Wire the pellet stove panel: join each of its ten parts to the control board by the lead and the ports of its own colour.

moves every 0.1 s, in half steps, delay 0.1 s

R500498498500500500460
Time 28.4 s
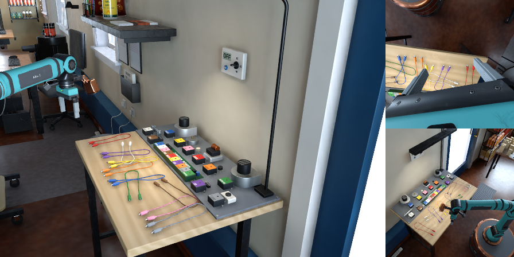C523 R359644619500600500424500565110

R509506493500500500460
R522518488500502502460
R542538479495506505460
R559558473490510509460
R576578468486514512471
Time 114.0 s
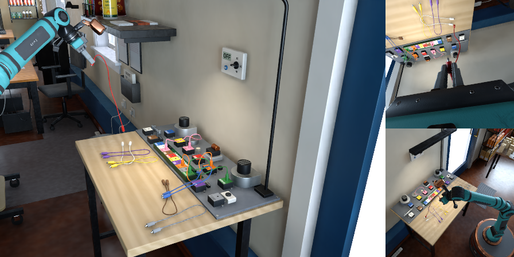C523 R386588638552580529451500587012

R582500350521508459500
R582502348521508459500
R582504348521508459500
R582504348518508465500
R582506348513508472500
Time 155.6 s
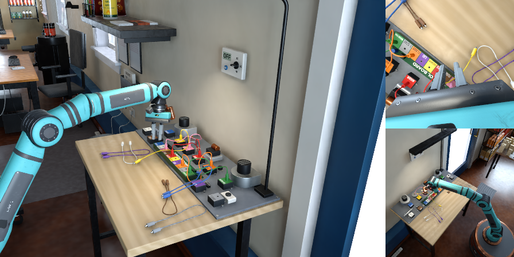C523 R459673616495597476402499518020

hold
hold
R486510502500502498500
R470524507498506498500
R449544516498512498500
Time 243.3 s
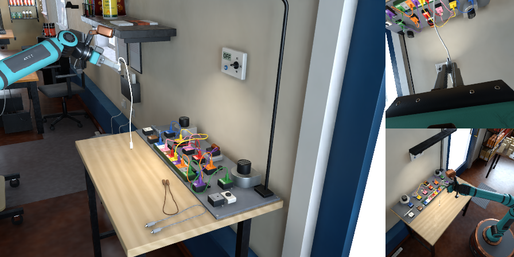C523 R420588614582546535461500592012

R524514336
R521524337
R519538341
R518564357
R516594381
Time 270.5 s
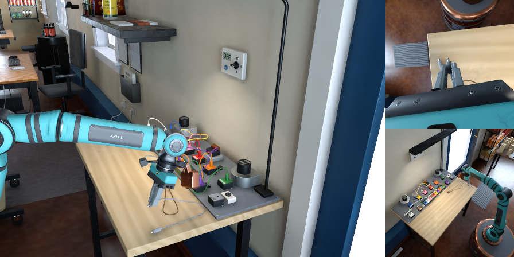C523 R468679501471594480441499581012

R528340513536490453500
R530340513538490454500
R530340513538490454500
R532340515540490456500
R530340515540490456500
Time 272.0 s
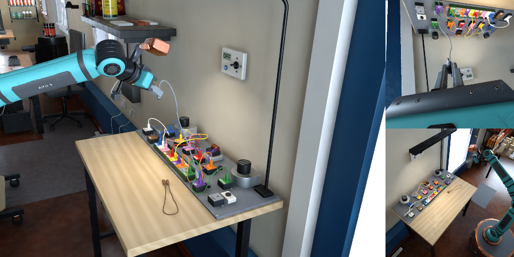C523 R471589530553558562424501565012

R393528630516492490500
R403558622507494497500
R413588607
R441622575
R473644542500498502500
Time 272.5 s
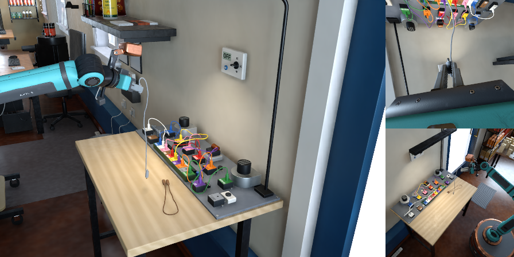C523 R450596556555545571421501561012

R517652509
R553650487
R586634472
R606618463
R621598457
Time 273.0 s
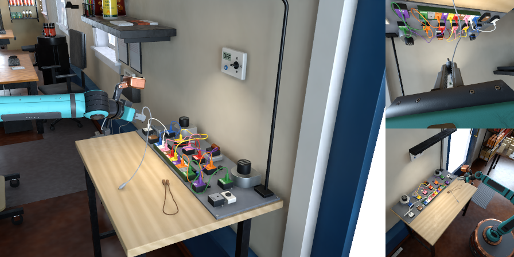C523 R454627560554545571420500560012

R631586455
R638574452
R642568453
R642564453
R642564453
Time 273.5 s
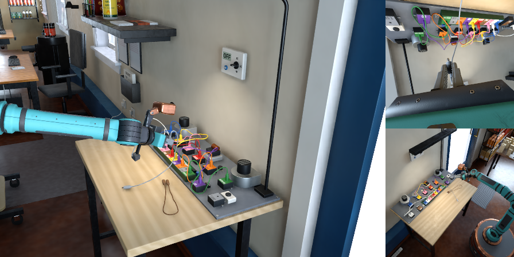C523 R480645551554545571420500560012

R642566453
R640570453
R633580457
R622588460
R592590469
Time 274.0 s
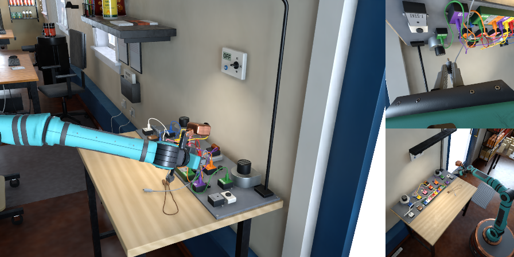C523 R514662540553545571420500560012

R558582479
R524560490
R507538495
R500518498
hold
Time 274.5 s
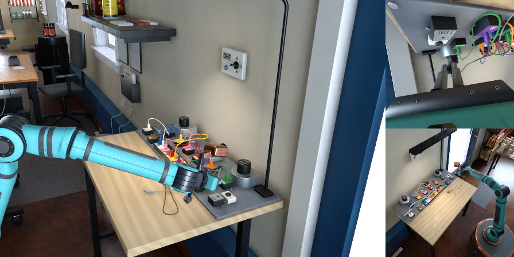C523 R527678535554545571420500560012

hold
hold
R498512500
R498526500
R498540500
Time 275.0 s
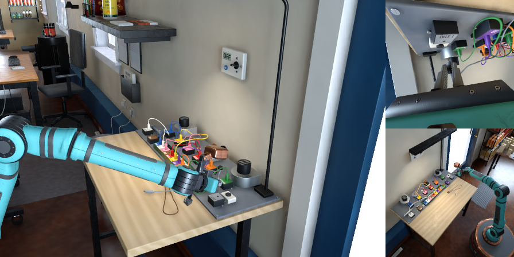C523 R527681535554545571420500560012

R498540500
R496536499
R496526499
R496518499
R498512500
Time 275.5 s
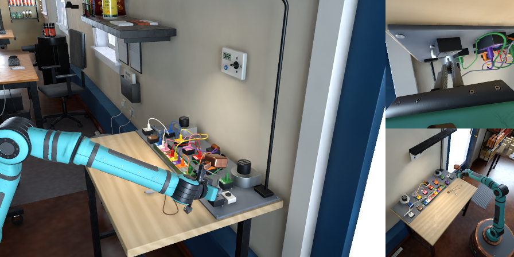C523 R527689535554545571420500560012

R498510500
R498508502
hold
hold
hold
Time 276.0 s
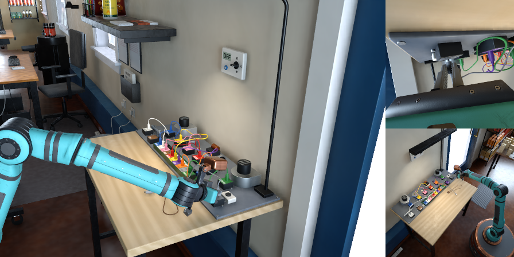C523 R528691535554545571420500561012

R498508502
R498514502
R500518502
R500520502
R499520504
R499518504
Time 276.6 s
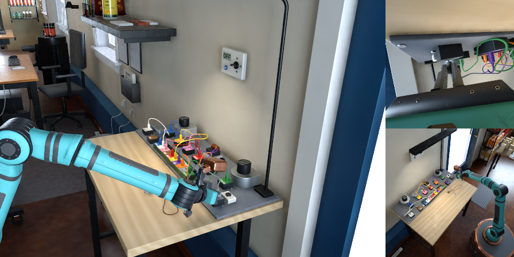C523 R528693535555544572420500560012

R498502502
R496494499
R496492499
hold
hold
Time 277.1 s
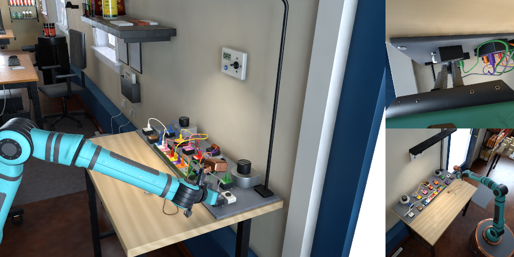C523 R528693535554545571420500560012

R496492499502500500510
R496492499502500500509
hold
hold
R496494499
R488480490
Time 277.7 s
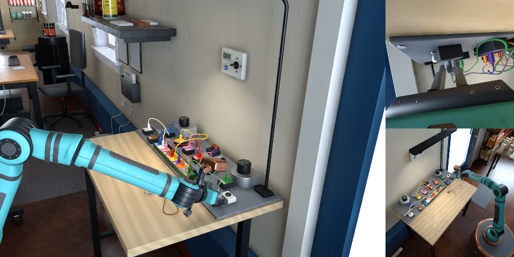C523 R527692535554545571420499560021

R475464482498500500500
R453452478491504505500
R438450483482510513500
R430458494472516524500
R431470503464522531500
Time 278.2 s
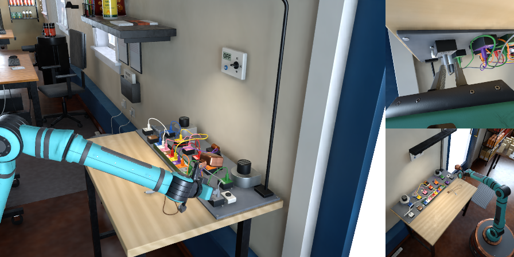C523 R521686532554550568422500562021

R432482507462524534500
R434486507461526536500
R434490509463526538500
R434490509463526540500
R434496509464526543500
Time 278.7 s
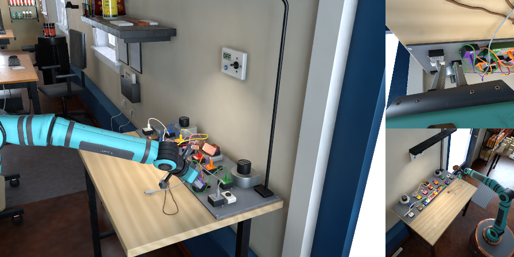C523 R507682534547577543433499574021

R434496509466526543500
R432498509468526543500
R431498511470526546500
R431498513472526548500
R433502515474524548500
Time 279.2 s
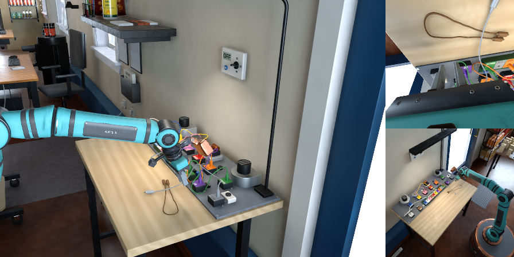C523 R494682536527595517448500585021

R431502515476524549500
R431504515479524551500
R431504515481524552500
R433506515483524552500
R432508517486520544500
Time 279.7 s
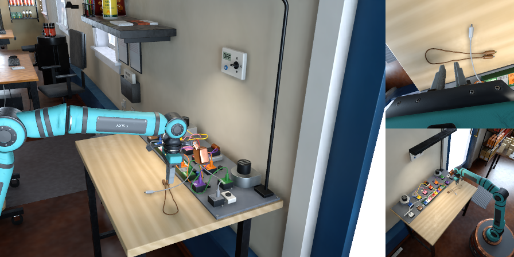C523 R478683539489599496467500594021

R435510515490516535500
R447510511
R462508508498504510500
R479506505
hold
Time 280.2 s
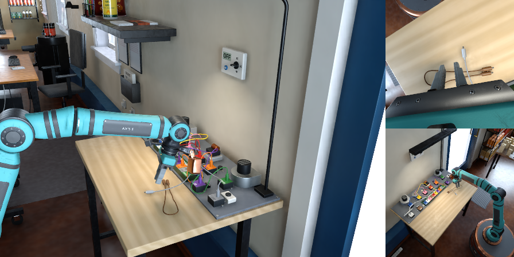C523 R467685542466594492477500597021

hold
hold
R495508515502502500500
R490522533502504500500
R487544553500508500500
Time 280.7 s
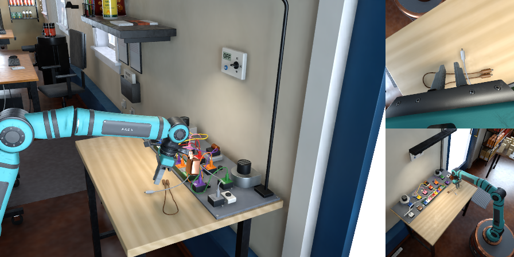C523 R466686543465593492477500597021

R484556560500510500500
R486554546500510500500
R487540526
R492520511
hold
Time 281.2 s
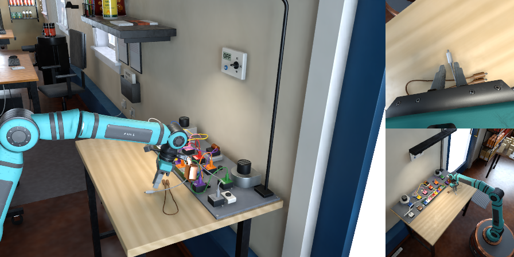C523 R463697553465593494483500599021

hold
R498498500
hold
R494498499
R484504497
R472512495500498500500
R469522493
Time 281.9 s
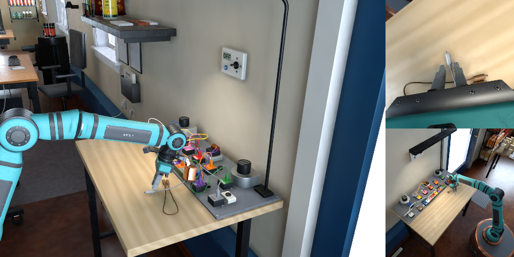C523 R462699553465593494483500599021

R473528493
R482526497
R488518498
R494508499
hold
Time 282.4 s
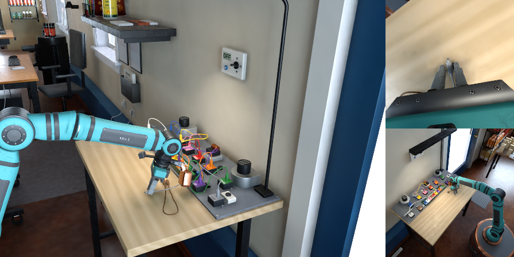C523 R458704553464593494482500598021

hold
R498498500500500500479
hold
hold
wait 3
R502476500
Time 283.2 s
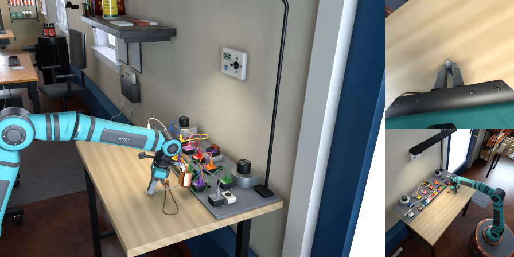C523 R458704552464593494482500598012

R510452502500500498500
R519418507502500488500
R528392517504500476500
R534368528506498463500
R538356537508498451500
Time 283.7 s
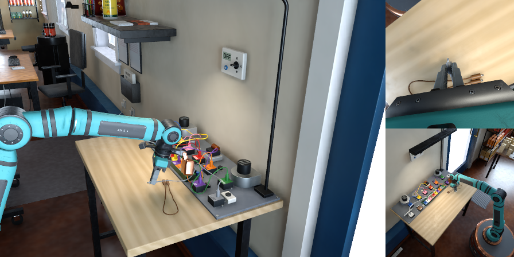C523 R462690554472596495482500598012

R539348545511498445500
R540348549512498441500
R544348552512498441500
R549352557512498441500
R558360565512498441500
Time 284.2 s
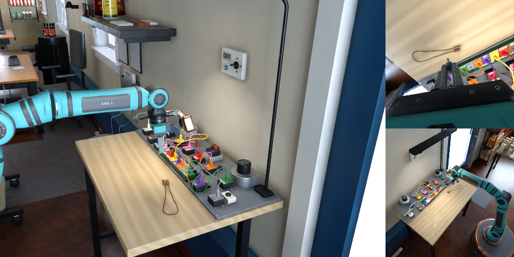C523 R471658564513599502481500598012

R569372572512496441500
R586394581514496441500
R600422590514496441500
R614468596514498441500
R618510595514498440500
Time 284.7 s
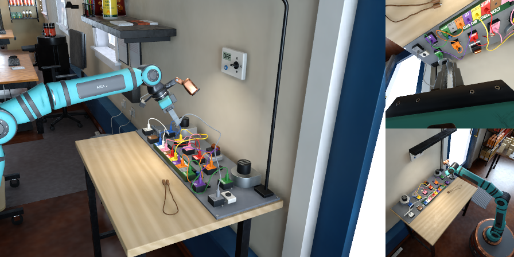C523 R489635580552584511479500598012

R606560583514498440500
R584594565514498441500
R548608542513498449500
R520606526509496457500
R498596510508496465500
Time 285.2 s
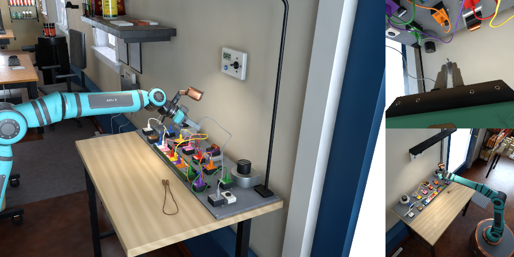C523 R508649595582555517479500598012

R486584500507498471500
R475578492506498477500
R460580483505500481500
R447582475504500487500
R440578472501500492500
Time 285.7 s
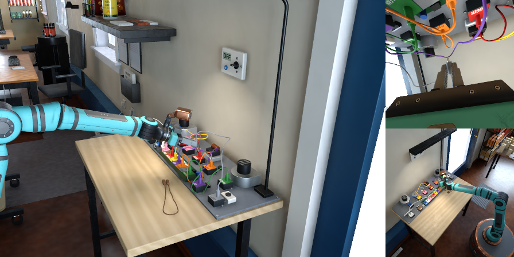C523 R504668594591536521478500597012

R444564472
R459542479
R474524487
hold
R494502497
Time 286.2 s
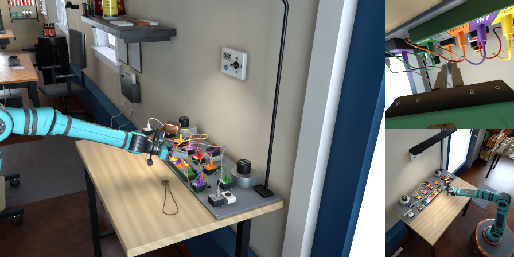C523 R495679589592534521478501597012

hold
hold
R498496500
hold
hold
R498512500502500498500
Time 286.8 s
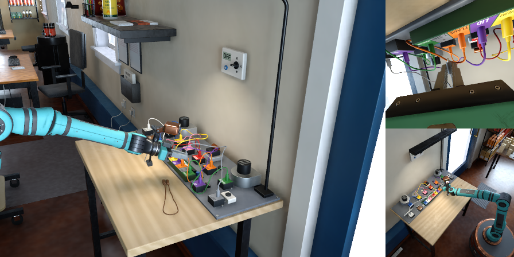C523 R495680589592534521478501597012

R498528500
R498542500
R498544500
R498536500
R498526500
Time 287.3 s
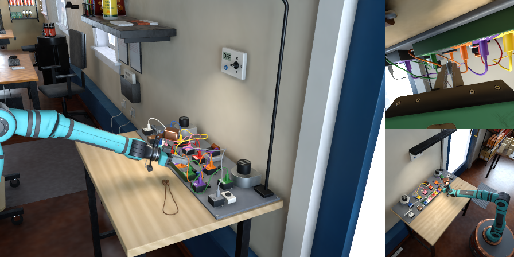C523 R495686589592534521478500597012

R498518500
R498514500
R498510500
R498508500
R498506500
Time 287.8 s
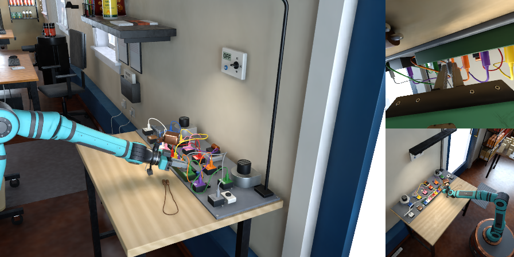C523 R495691589592533521478500597012

hold
hold
R500508500
R500514500
R500518500
R500520500
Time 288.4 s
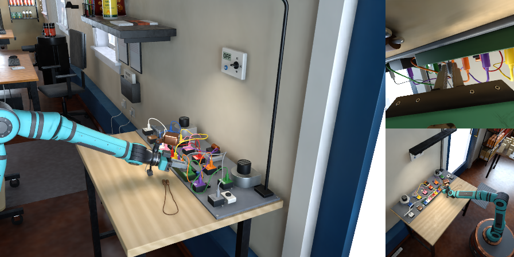C523 R495692589592533521478500597012

R502518500
R500512500
R500504500
R498498500
R498496500
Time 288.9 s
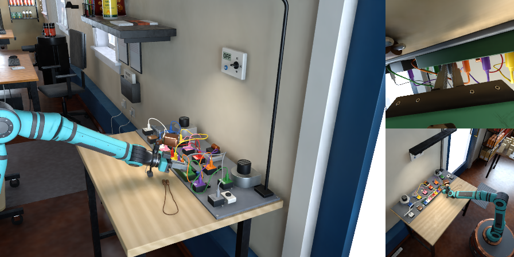C523 R495693589592532521478500598012

hold
hold
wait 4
R498494500
hold
hold
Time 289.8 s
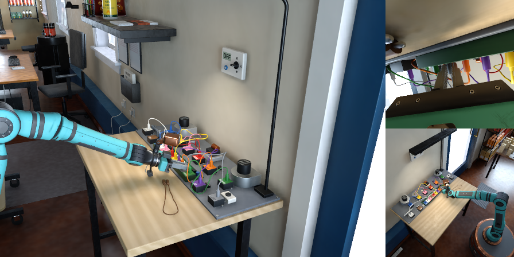C523 R495693589592534521478500597012

R498502500
R498508500
R498512500
hold
R502514500
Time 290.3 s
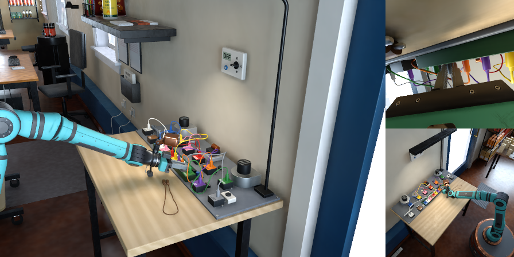C523 R495693589592533521478500597012

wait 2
R502512500
R500504500
R498496500
R498494500
hold
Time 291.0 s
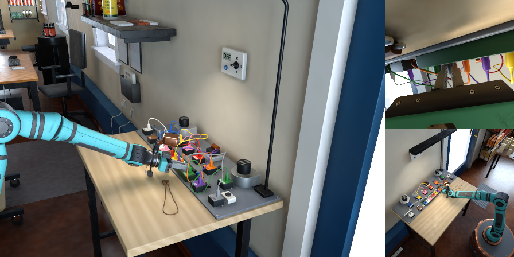C523 R495693589592533521478500598012

hold
hold
R498494500502500500510
R498494500502500500508
hold
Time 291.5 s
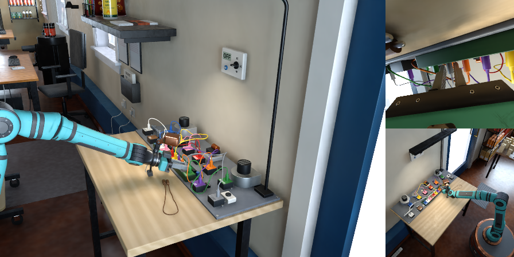C523 R495693589592534521478499598022

hold
R490488496
R477472492
R466460486498502502500
R465456482497508508500
R471466481497516518500
